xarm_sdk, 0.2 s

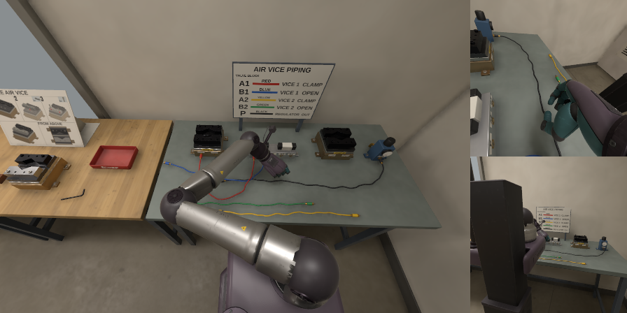R 482 -30 91, 30 -26 -92, -66 -75 0, 6, tips 17 32 106, 18 62 108, 7 44 74, -10 40 66, -21 39 58. Base. Head 2 54. Camera 15 158 821, 59 2 -81, 3 -100 0
arm.set_servo_cartesian([481.9, -29.7, 90.7, -179.9, -23.0, -41.4])
arm.set_gripper_position(52)
arm.move_thumb(16.9, 31.9, 105.9)
arm.move_index(18.3, 61.7, 107.9)
arm.move_middle(6.5, 43.8, 73.8)
arm.move_ring(-9.7, 40.3, 65.8)
arm.move_little(-21.2, 39.4, 58.2)
base.move(0.0, 0.0, 0.0)
head.move(2.0, 54.0)

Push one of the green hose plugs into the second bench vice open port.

arm.set_servo_cartesian([440.8, -61.1, 89.2, -180.0, -23.1, -54.3])
arm.set_gripper_position(54)
arm.move_thumb(17.0, 31.8, 105.9)
arm.move_middle(6.5, 43.8, 74.5)
arm.move_ring(-9.8, 40.2, 65.2)
arm.move_little(-20.8, 39.5, 58.7)
